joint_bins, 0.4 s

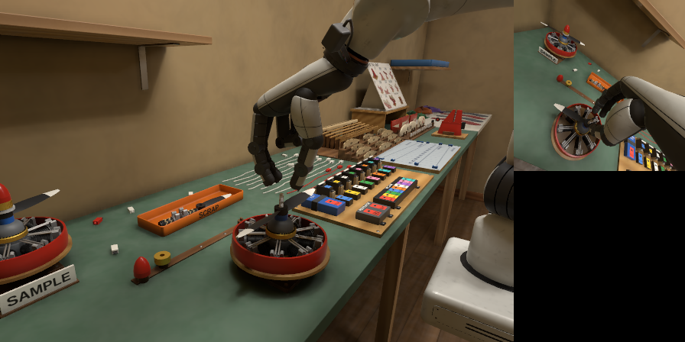R joints -61 -6 107 -57 76 52, 393 381 166, 0 0 -100, 100 -1 0, 26, tips 22 43 176, 34 89 178, 9 91 177, -14 58 89, -31 56 80. Torso joints 327. Base. Camera 110 821 334, 59 -76 -29, -79 -62 1

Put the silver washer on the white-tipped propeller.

128 128 128 128 128 128 60 127 125 129 128 131 129 128 126 127 128 128 132 128 128 130 128 128 128 128
